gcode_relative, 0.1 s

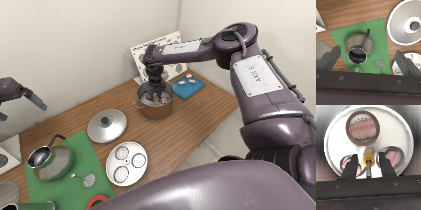R 582 -188 79, 0 0 -100, 17 -99 0, 41. L 515 323 282, 0 0 -100, 0 -100 0, 110. Base. Camera 127 -26 623, 58 -22 -79, -36 -93 0

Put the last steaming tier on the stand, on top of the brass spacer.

T1 G91 G1 X0.1 Y0.0 Z3.7
